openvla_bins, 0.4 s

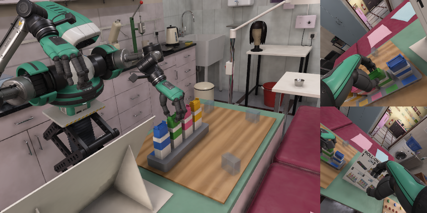R -242 -70 671, 9 91 40, 79 17 -59, 38, tips 15 20 125, 24 73 125, 6 73 126, -10 41 66, -21 39 59. L 47 41 860, 11 92 37, -79 -15 59, 20, tips 15 -31 123, 23 -66 125, 6 -66 124, -10 -43 56, -22 -42 51. Base. Camera 546, -9 -91 -40

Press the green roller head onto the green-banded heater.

128 128 128 128 128 128 100 128 128 128 128 128 128 128 128 128 128 128 128 128 128 128 127 119 124 128 128 128 14 128 128 128 128 128 128 128 128 128 128 128 128 128 128 128 128 128 128
